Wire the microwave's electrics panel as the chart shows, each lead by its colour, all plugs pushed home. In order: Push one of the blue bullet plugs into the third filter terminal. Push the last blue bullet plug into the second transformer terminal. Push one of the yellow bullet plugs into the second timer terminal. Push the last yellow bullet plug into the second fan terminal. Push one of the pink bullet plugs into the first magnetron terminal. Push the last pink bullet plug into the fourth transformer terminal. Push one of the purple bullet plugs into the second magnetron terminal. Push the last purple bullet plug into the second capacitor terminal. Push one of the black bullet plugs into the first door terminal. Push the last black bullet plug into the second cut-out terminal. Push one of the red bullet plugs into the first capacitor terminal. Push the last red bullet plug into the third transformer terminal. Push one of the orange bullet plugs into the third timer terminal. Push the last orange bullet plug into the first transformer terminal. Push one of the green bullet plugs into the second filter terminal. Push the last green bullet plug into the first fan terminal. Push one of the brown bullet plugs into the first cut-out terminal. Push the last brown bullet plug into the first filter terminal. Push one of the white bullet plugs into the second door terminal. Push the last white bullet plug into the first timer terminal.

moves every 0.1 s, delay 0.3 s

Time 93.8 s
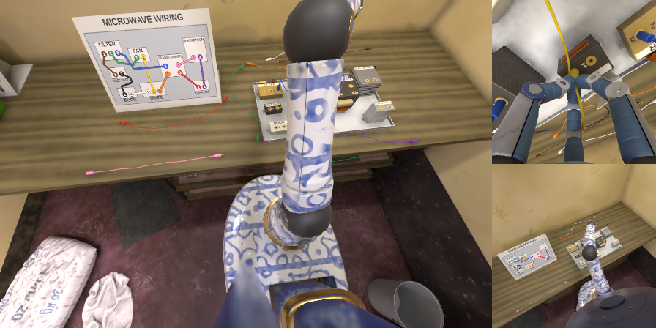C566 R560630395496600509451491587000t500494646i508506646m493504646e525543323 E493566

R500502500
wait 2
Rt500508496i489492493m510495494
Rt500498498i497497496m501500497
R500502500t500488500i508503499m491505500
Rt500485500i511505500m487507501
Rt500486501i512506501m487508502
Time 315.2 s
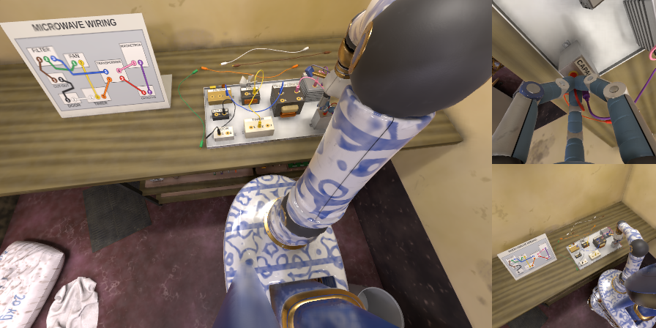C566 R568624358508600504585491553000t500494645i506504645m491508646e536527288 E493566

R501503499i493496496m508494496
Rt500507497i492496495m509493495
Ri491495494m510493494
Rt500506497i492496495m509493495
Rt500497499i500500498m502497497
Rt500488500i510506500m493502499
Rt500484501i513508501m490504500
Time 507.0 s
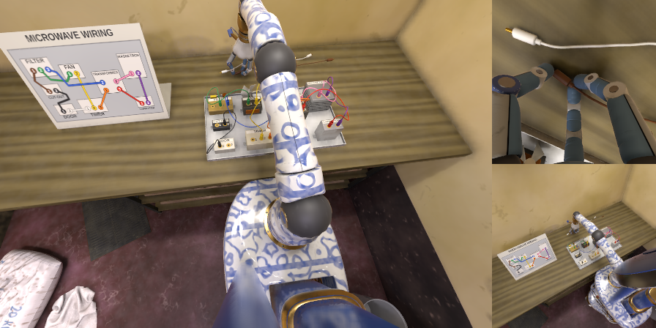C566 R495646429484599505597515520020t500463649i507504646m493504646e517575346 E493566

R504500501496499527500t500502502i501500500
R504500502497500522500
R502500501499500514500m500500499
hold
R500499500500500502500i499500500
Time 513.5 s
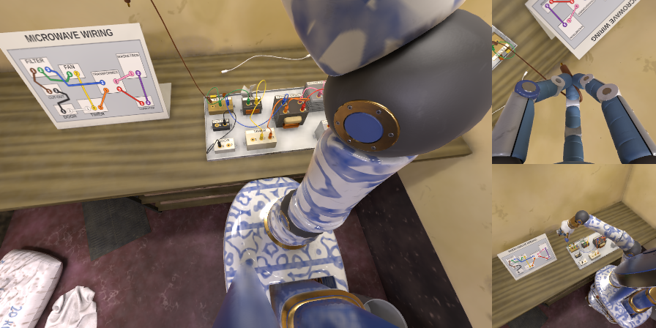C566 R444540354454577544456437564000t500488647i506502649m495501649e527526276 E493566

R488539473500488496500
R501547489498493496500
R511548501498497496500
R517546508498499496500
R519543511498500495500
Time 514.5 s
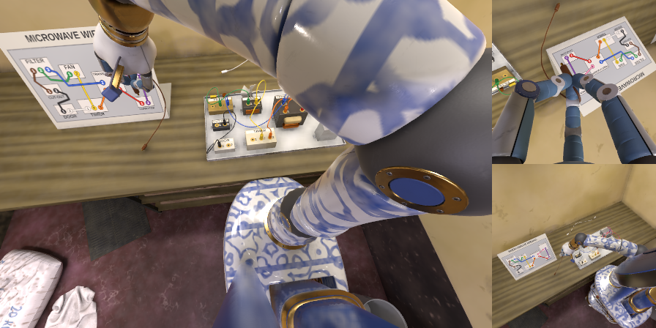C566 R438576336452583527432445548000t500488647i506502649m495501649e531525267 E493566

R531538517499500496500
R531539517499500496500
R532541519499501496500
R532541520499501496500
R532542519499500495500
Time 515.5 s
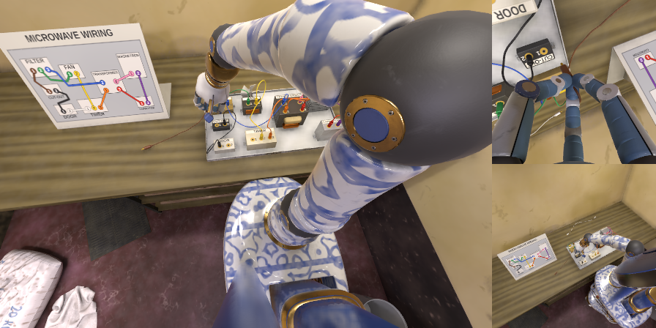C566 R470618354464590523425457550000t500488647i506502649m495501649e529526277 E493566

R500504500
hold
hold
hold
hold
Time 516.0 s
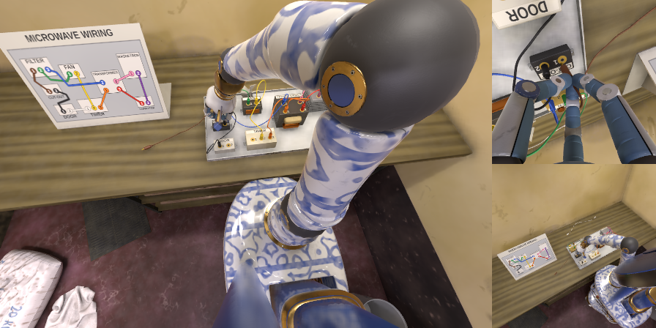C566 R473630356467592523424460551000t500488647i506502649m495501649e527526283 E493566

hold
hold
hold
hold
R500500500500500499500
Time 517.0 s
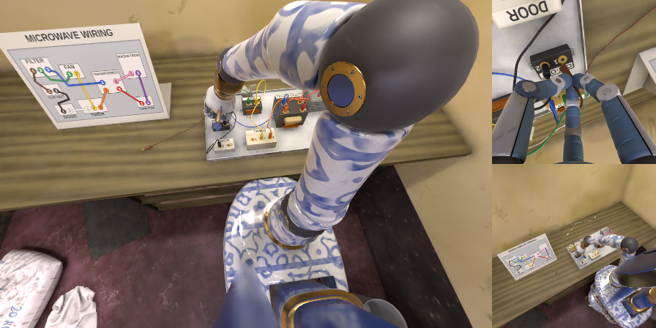C566 R473629356468592523424461551000t500488647i506502649m495501649e527526283 E493566

hold
hold
R500500499500500501500
R500502497503500503500
R500505496506500505500
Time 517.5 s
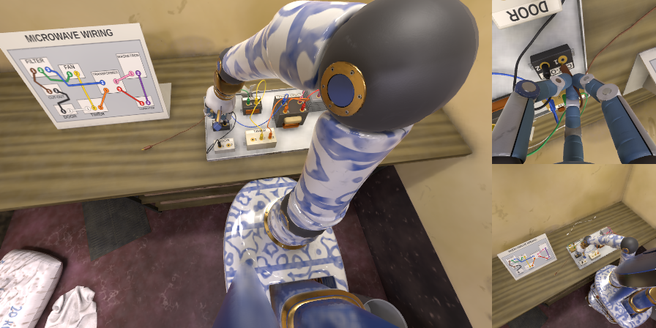C566 R473630356468592523424461551000t500488647i506502649m495501649e527526283 E493566

R500506497506501505500
R500505499504501503500
R500504501
R500503502501500501500
R500502503
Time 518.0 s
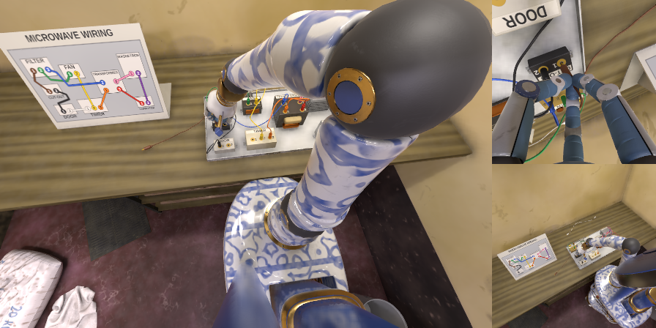C566 R473631355463588529426453549000t500488647i506502649m495501649e528526281 E493566

R500502502
R499503502
R499503501
R499504500
R500504500
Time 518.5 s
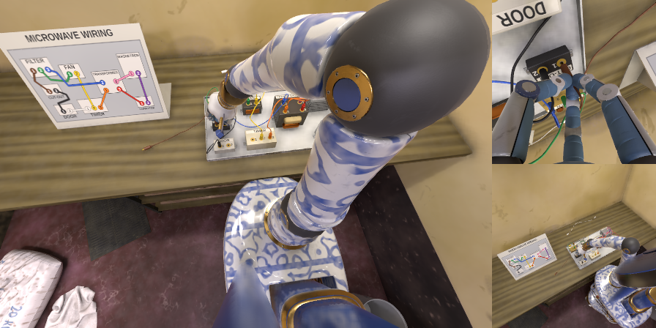C566 R473633356462587530427451548000t500488646i506502649m495501649e528526282 E493566

R500504500
hold
hold
R498503499495499494500t500505498i487493493m513494493
R499504500490500488500t500504498i491495494m509496494
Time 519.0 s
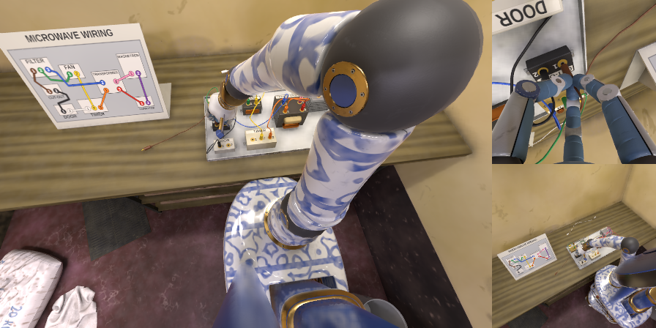C566 R473634356462587531427451548000t500489646i505503649m494502649e527526283 E493566

R500504502488501484500t500502500i498499497m502500497
R500503502487500484500t500501501i503502498m498503498
R499502502487500484500i503502498m498503498
R498501502488500485500t500501500i503501499m498502499
R499501501493500490500i503500499m498500499
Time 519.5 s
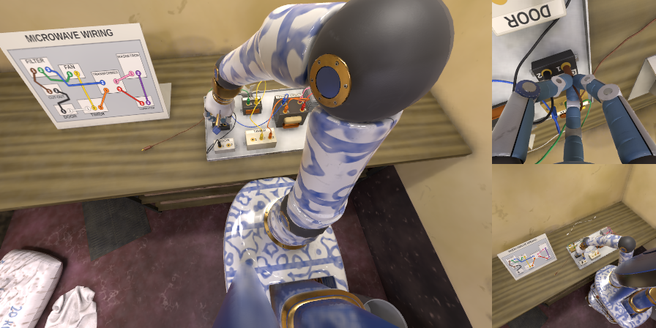C566 R473634356474594521422467553000t500489646i506503648m494502648e524527288 E493566

hold
Ri501500500
Ri499500501m499500500
hold
Rm500500501
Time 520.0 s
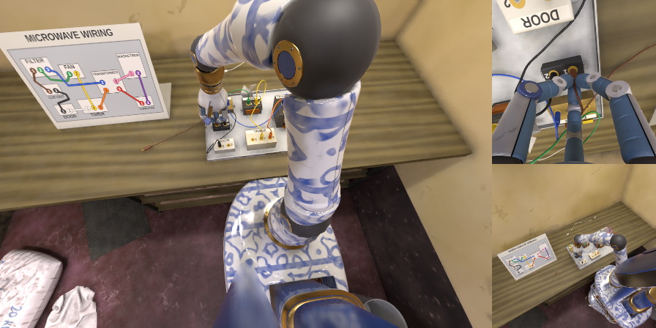C566 R473635356493600505418491556005t500490647i510505646m491506646e518531296 E493566

Rt500503500i497498500m501499501
R500499500t500505499i499499499m504498500
R500498500t500502500m505497500
Rt500503499i495497498m504498498
Rt500507497i490494496m508495495
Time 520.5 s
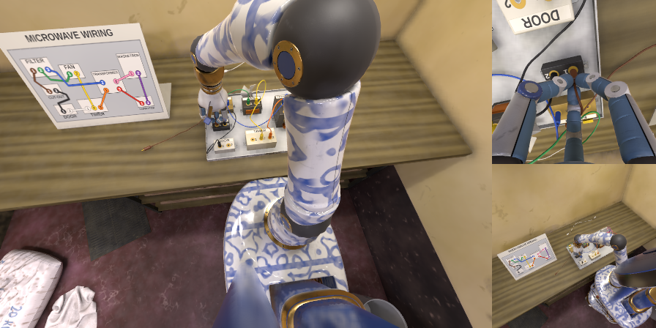C566 R473635356493600505418491556004t500491647i509505647m491505647e518531296 E493566

R500502500t500509495i488493494m510494493
R500505500t500507496i491495495m508496495
R500507501i491495495
R500509501t500507497i490495495m509495495
R500510500t500508497i489494494m510494495
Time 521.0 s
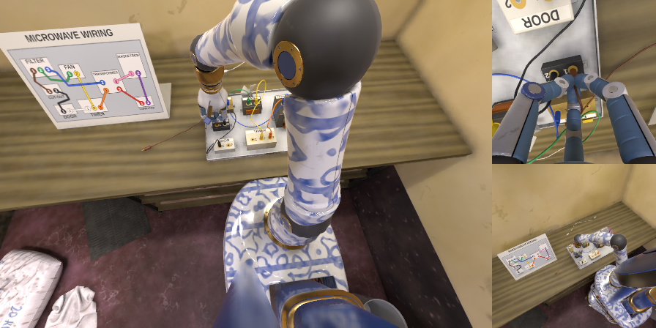C566 R473635356493600506418491556000t500493647i507504647m492504647e518531296 E493566

R500511500t500508496i487493493m511494494
R500513501t500509495i486493492m512493493
R500514501t500510495i485492491m513493492
hold
hold
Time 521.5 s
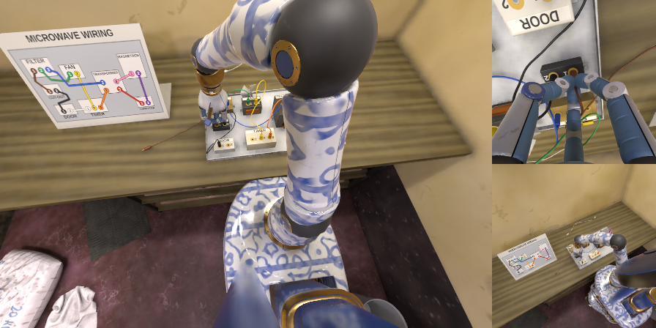C566 R473636356493600506418491556000t500494646i508504647m492504647e517531297 E493566

R500507501
R500502501
R500502501
hold
hold
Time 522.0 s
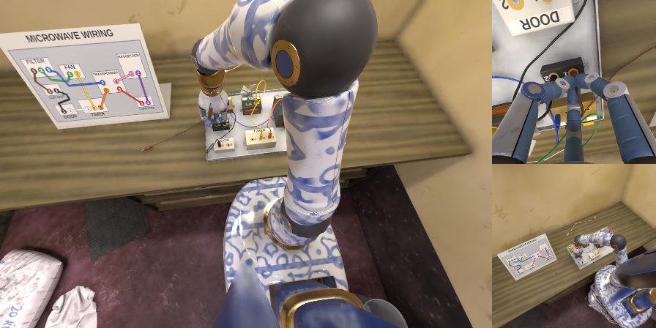C566 R473636356493600506418491556000t500494646i508504647m492504646e518531297 E493566

R501503501
R502503501
R502507501
R501511501
R501514501
R501516501
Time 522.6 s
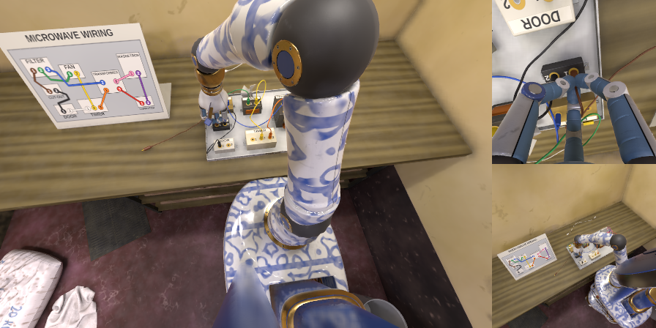C566 R473636356493600506418491556000t500494646i508504647m492504646e518531297 E493566

R500516501t500508496i486492493m512493493
R500515501t500504498i490495496m508495496
R500509501
R501504501
R501503501
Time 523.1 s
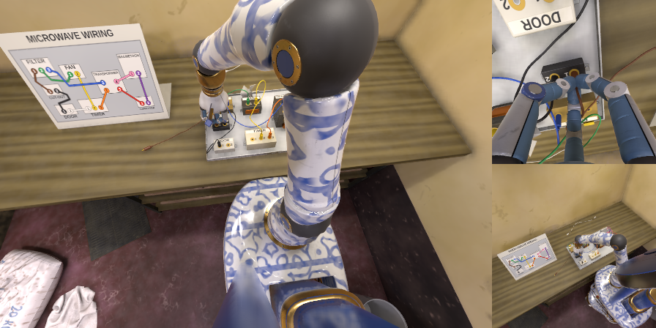C566 R473637356492599506418490556000t500495645i508505646m492505646e518531298 E493566

Rt500506497i489494494m510494495
Rt500507497i487493494m511494494
Rt500508496i486493493m512493493
hold
Rt500502498i492496495m507496496
Rt500491500i503502498m496503499
Rt500485501i511507500m489507500
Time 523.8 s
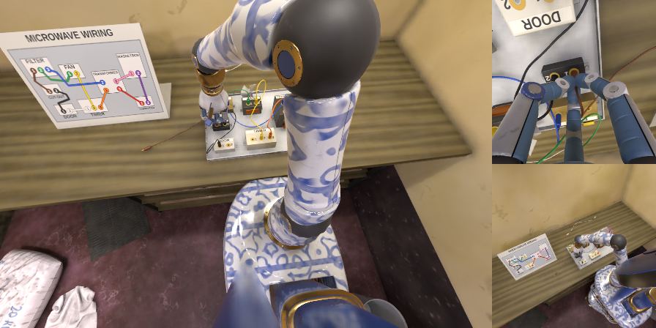C566 R473636356493600506418491556000t500494646i508504647m492504647e518531297 E493566

Rt500484501i512508500m488508500
Ri512508501
R500500500t500497500i505503500m496502500
Ri501500500
hold
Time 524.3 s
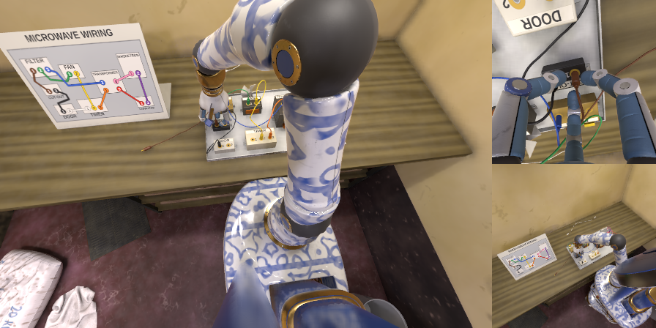C566 R474637356493600505418491556026t500478647i518510646m482510646e518531297 E493566

Ri499499500
hold
R500499500
R500498500
R500492500
R500485500
R500480500
R500479500499500499500
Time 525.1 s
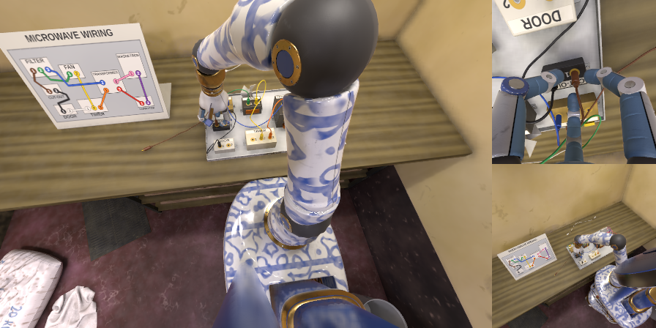C566 R473637356493600505418491556030t500477647i520511646m480511646e518531297 E493566

R500478500
R500477500498500498500
R500476500
R500478501499500498500
R500487500
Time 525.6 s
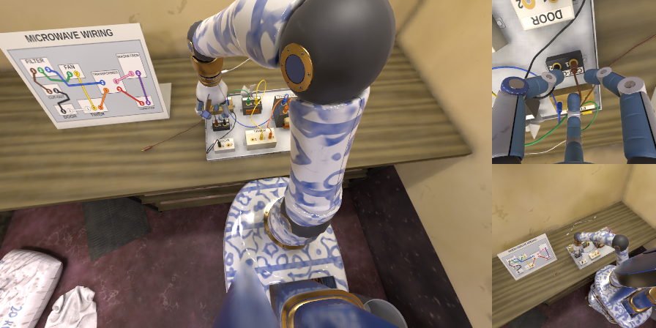C566 R473627356494600505418492556030t500477647i520511646m480511646e520529293 E493566

R500495500
hold
hold
R500508500499500499500
R499515501
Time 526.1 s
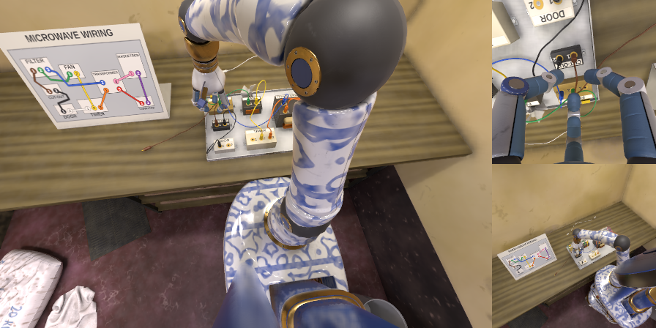C566 R474618356496600503417495556030t500477647i520511646m480511646e521529292 E493566

R498519501499500499500
R499518501499500499500
R499517501499500499500
R499516501499500499500
R499515500499500499500
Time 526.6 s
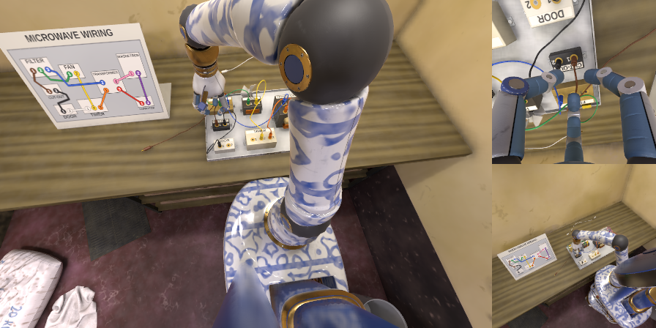C566 R473623356498600502417497556030t500477647i520511646m480511646e519530294 E493566

R500515500499500499500
R500515500m500500501
R500514500
R500508500
hold
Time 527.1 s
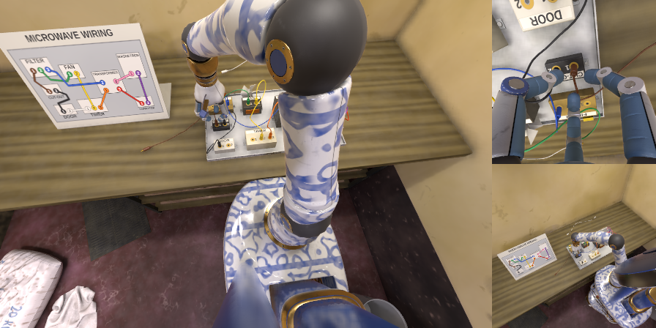C566 R473632356500600500417500556030t500477647i520511646m480511646e516532299 E493566

R500500500
hold
hold
hold
hold
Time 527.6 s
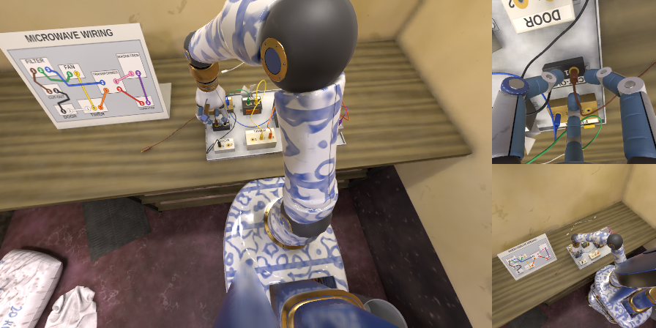C566 R473636356500600500417500556030t500477647i520511646m480511647e515533300 E493566

Rt500505500i496498501m505497500
hold
Rt500505500i496498500m506497499
Rt500505500i495497500m506497500
Rt500505500i495497500m505497500
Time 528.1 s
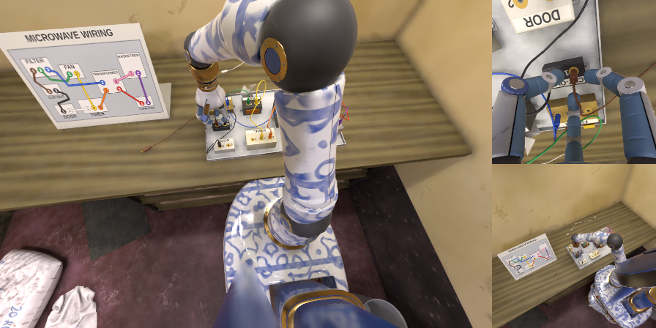C566 R473636356500600500417500556028t500478647i520511647m481511647e515533300 E493566

Rt500505500i495497500m505497500
Rt500505500i494497500m505497500
Rt500505500i494497500m505497500
Rt500505500i494497500m505497500
Rt500500499i498499499m506497499
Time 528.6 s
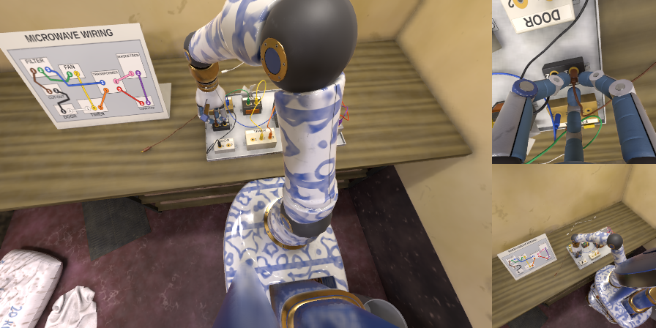C566 R473636356500600500417500556011t500487647i513507647m489506647e515533300 E493566

Rt500504498i495497497m505497497
Rt500509496i488493493m511494493
Rt500512495i485491491m513492491
hold
hold
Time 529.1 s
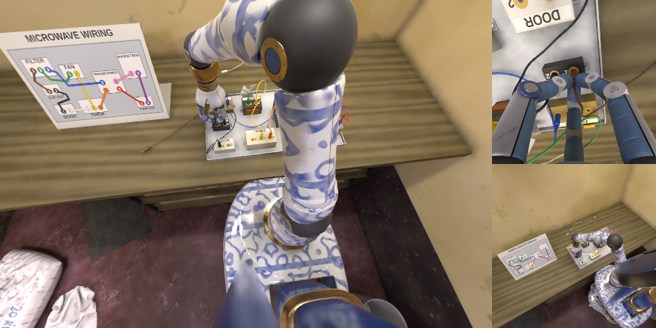C566 R473636356500600500417500556003t500490647i509505648m494504648e515533300 E493566

hold
R500500500
R500501499
R500504499
R500506500
R500508500t500512494i484490490m514492491
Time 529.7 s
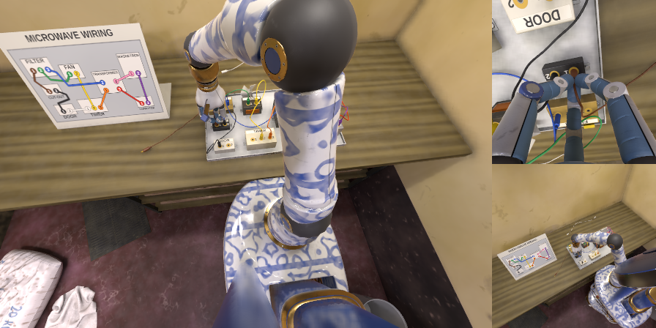C566 R473636356500600500417500556001t500491647i508505647m494503647e515533300 E493566

R500511500t500513493i482489489m515491490
R500513500t500514492i481489488m517490489
R500515500
Rt500513493i483489489m515491490
Rt500509496i488492493m510494494
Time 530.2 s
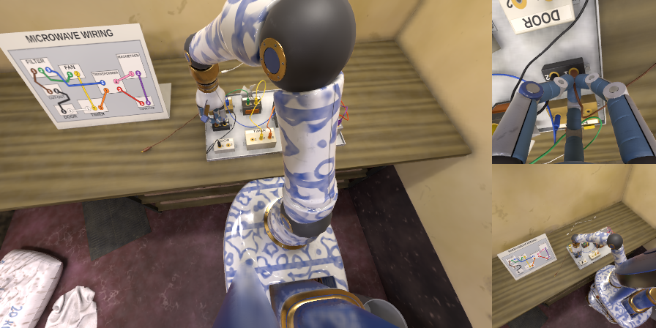C566 R472636357499600500417499556000t500492647i508505647m495503646e515533301 E493566

R500509499t500507498i491493496m507496497
R500504499
R500503499
Rt500508496i490493494m508495495
Rt500509495i489492493m510494494
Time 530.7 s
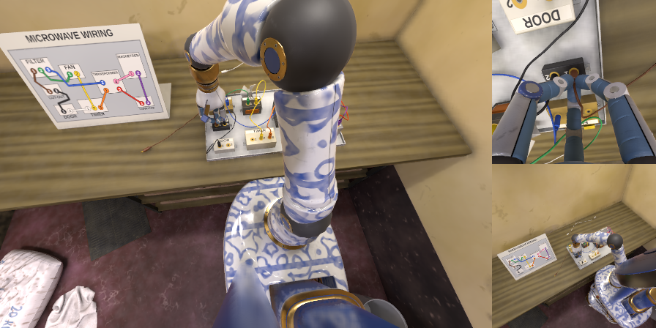C566 R473636357499600500417499556000t500491647i507506647m495503646e515533301 E493566

Rt500510495i488491492m511494493
hold
R500504500t500504497i493495495m505497496
Rt500494499i504501498m494504499
Rt500487499i511505499m486508500
Rt500487500i512506500m485509501
Rt500490501i512506501
Rt500497501i505502501m495503501
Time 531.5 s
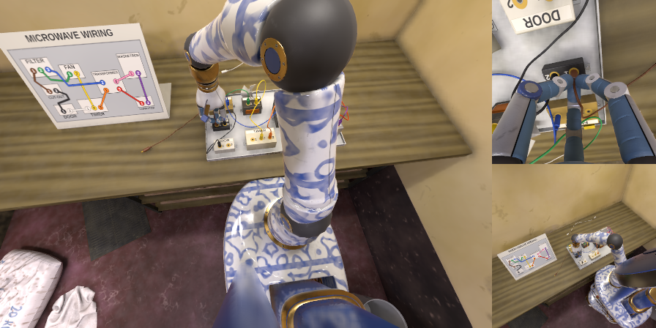C566 R473636356500600500417500556002t500490646i508506646m494503646e515533301 E493566

hold
Rt500501500i499500500
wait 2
R500499500
R500498500
R500491500
R500485500
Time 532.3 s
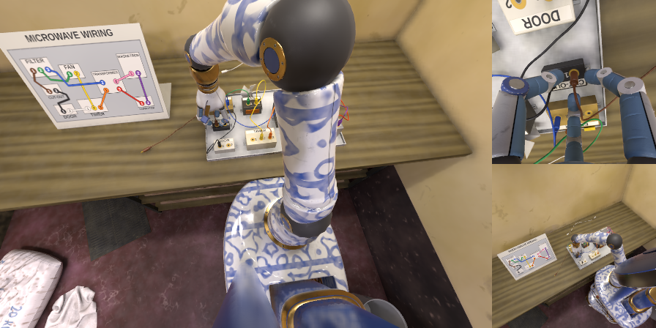C566 R473637356500600500417500556030t500477647i520512647m480512647e515533301 E493566

R500481500
R500479500
R500477500
R500477500
R500477500
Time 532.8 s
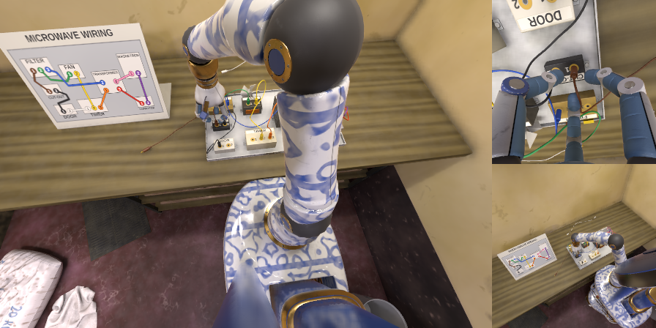C566 R473632356500600500417500556030t500477647i520512647m480512647e516532299 E493566

R500479500
R500486500
R500495500
hold
hold
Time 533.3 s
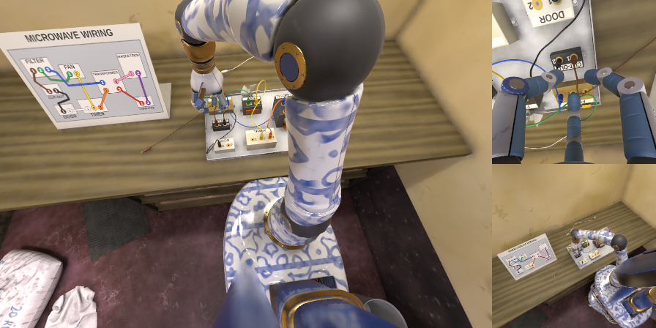C566 R473620356500600500417500556030t500477647i520512647m480512647e519530295 E493566

R495501498500505500500
R489501495500512499500
R483502492500520499500
R478503490500526499500
R474503489500531500500
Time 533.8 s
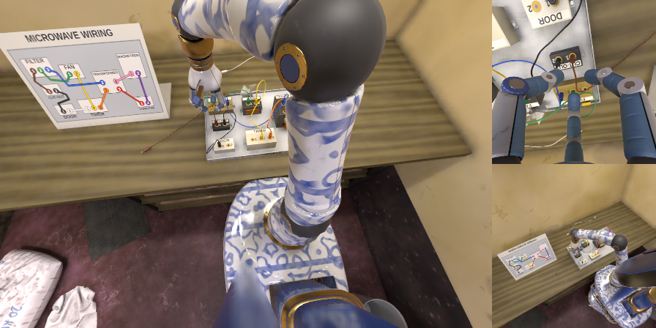C566 R471619356500600500420500561030t500477647i520512647m480512647e518530295 E493566

R472503488501533500500
R472503487501533499500
R472504487501534499500
R472507487500534500500
R472509488501534500500
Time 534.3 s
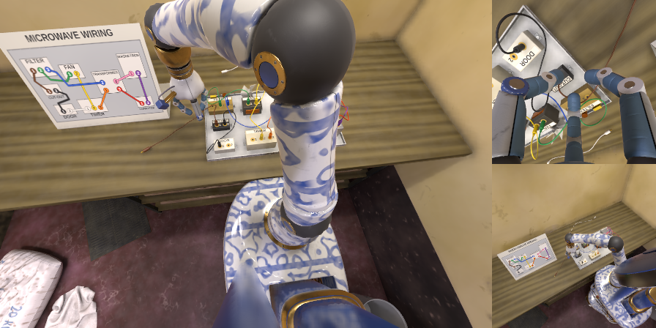C566 R459620350501600500461500592030t500477647i520512647m480512647e513532295 E493566

R472510488501534500500
R471510487501534500500
R472511487501533500500
R471511487501533500500
R471511487501534500500
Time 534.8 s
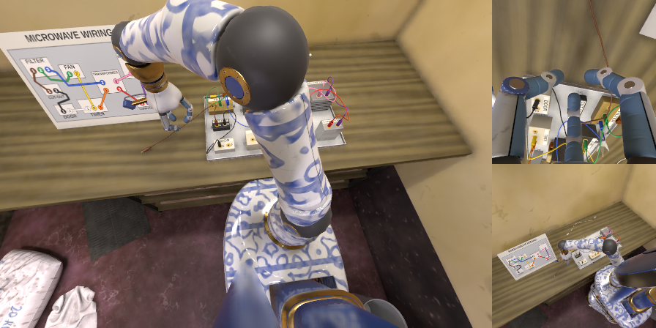C566 R444624343502600501521499598030t500477647i520512647m480512647e504535296 E493566

R472511487501534499500
R472511488502534499500
R472511488502533500500
R473511488502531500500
R476512489501528500500
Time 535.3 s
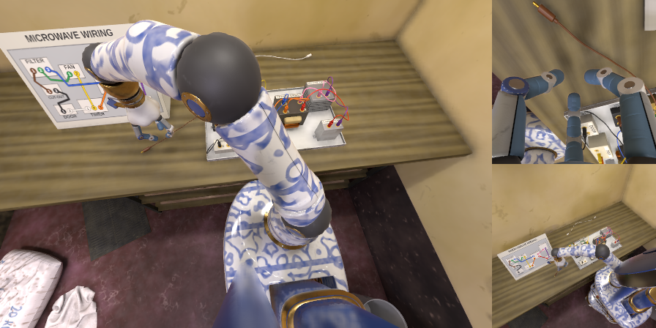C566 R428630337504600500574497567030t500477647i520512647m480512647e492540295 E493566

R483514492501520500500
R491515496501512501500
R497510499
hold
R500500500500500500500
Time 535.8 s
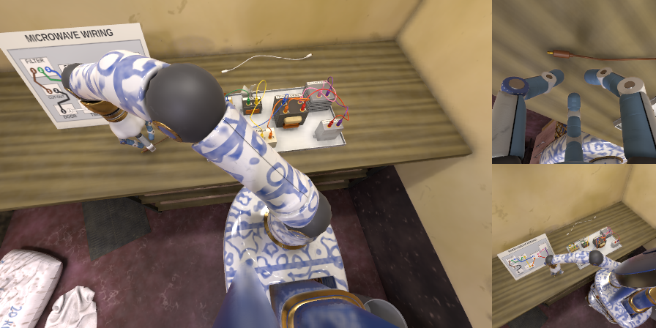C566 R417637331505600501596495526030t500477647i520512647m480512647e481548293 E493566

hold
hold
Rt500488500i497498500m504498500
Rt500486500
Rt500486500i497498500
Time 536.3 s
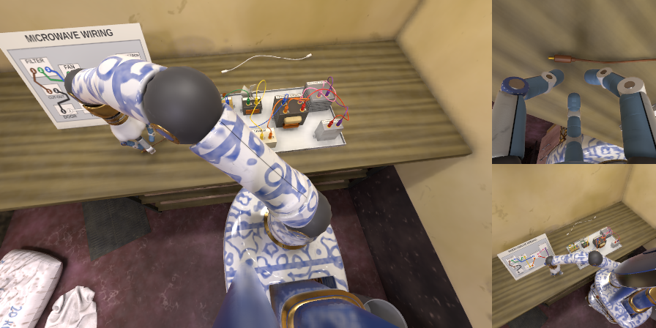C566 R416639331504600501597496523030t500477647i520512647m480512647e480548293 E493566

hold
hold
hold
hold
hold
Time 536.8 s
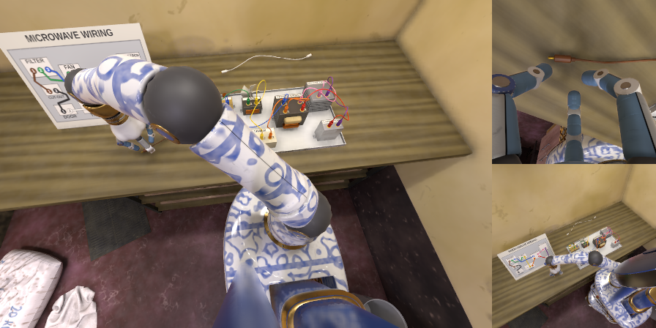C566 R416639331504600501597496524036t500461647i517510646m483510647e480548293 E493566

hold
R499501501500495500500
R498503503500489500500
R497505505500483500500
R497506507500480500500
R497506507500480501500
R497506505500483501500
R497505504500486500500
